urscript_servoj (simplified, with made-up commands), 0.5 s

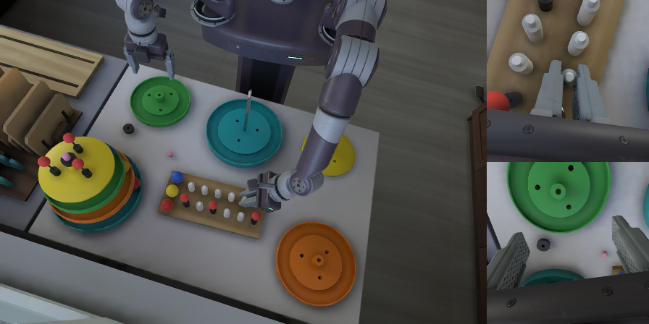R joints 34 2 24 132 0 21 -34, 260 -322 182, 0 0 -100, 0 100 0, 94. L joints -7 64 12 72 59 41 52, 544 1 42, 4 -57 -82, -100 -7 0, 17. Torso joints 699. Base. Camera 837 -24 887, -44 0 -90, -16 98 8
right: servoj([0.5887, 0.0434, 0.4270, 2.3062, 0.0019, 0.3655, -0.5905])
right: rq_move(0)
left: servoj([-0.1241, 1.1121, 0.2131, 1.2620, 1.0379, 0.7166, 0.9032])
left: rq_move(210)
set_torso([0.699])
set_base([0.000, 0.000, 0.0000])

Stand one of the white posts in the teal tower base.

right: servoj([0.5895, 0.0428, 0.4272, 2.3069, 0.0022, 0.3649, -0.5916])
left: servoj([-0.1238, 1.0352, 0.2085, 1.3169, 1.0123, 0.7304, 0.9371])
left: rq_move(230)
set_base([0.000, 0.000, 0.0001])
